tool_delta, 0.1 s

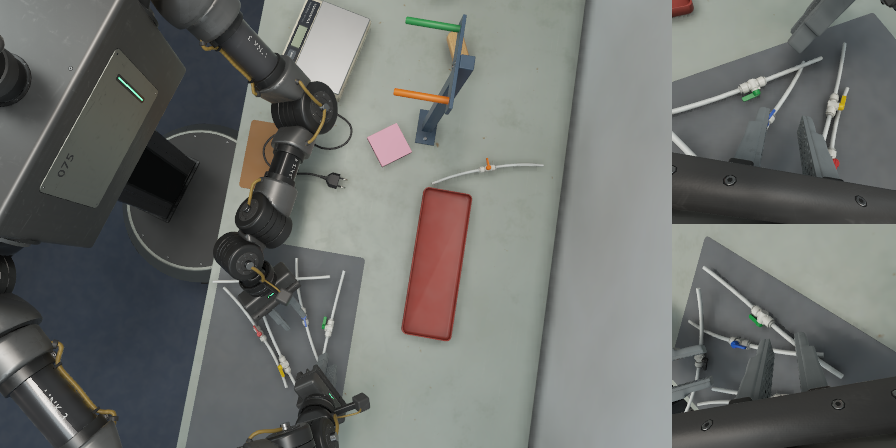R -11 1105 -175, 12 86 49, 53 36 -77, 22. L -84 1100 -80, 42 69 -59, -78 -6 -63, 30. Base. Camera 1175, 1 99 10, 100 -1 0

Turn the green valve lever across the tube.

R502493507505506480500 L500486505508499495500 B500500500
